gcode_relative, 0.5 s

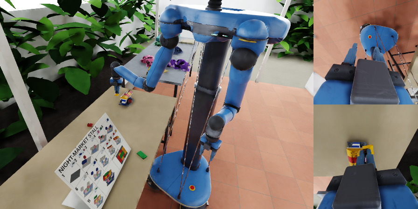R 150 -653 140, 1 0 -100, 59 -81 0, 9. L 261 230 145, 0 0 -100, 0 -100 0, 50. Base. Camera 967 424 898, -65 -52 -55, -65 76 5

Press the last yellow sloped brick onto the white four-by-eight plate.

T1 G91 G1 X-84.1 Y-10.9 Z0.5 A-0.2 B-0.3 C-10.6 S0.0
